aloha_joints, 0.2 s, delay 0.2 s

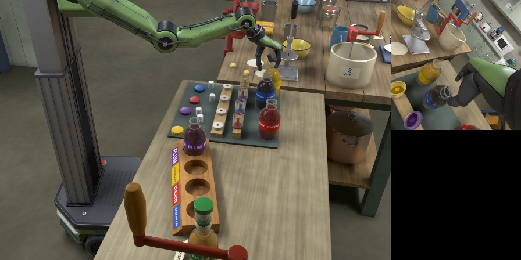R joints 49 -7 60 -71 -17, 722 -83 190, 3 -10 -99, 95 32 0, 32, tips 15 15 124, 15 79 126, 6 44 74, -10 40 66. Torso joints 779. Base. Camera 526 -1524 941, -5 81 -59, 100 5 -1
[0.855, -0.115, 1.039, -1.248, -0.298, 0.33, 0.015, 0.015, 0.124, 0.015, 0.079, 0.126, 0.006, 0.044, 0.074, -0.010, 0.040, 0.066, 0.779, 0.000, 0.000, 0.000]

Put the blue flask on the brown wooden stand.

[0.825, -0.110, 0.979, -1.157, -0.296, 0.26, 0.015, 0.020, 0.124, 0.015, 0.074, 0.126, 0.006, 0.044, 0.074, -0.010, 0.040, 0.066, 0.779, 0.000, 0.000, 0.000]
